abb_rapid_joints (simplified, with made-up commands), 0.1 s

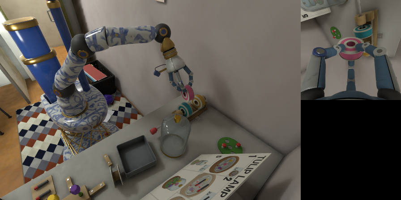R joints -23 35 33 59 -46 69 -69, 609 343 183, 57 -1 -82, -47 82 -33, 33, tips 0 -24 146, 20 9 145, -23 15 146. Torso joints 288. Camera 863 -148 611, -50 53 -69, 73 68 -1
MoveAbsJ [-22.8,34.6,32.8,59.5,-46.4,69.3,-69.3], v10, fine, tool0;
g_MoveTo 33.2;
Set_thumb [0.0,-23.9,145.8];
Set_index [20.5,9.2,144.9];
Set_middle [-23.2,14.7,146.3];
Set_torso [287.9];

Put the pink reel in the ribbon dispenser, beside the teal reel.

MoveAbsJ [-23.7,38.0,34.6,56.6,-48.5,65.7,-80.8], v300, fine, tool0;
g_MoveTo 18.4;
Set_thumb [0.0,-17.7,143.6];
Set_index [12.5,8.2,142.9];
Set_middle [-12.5,6.8,142.2];
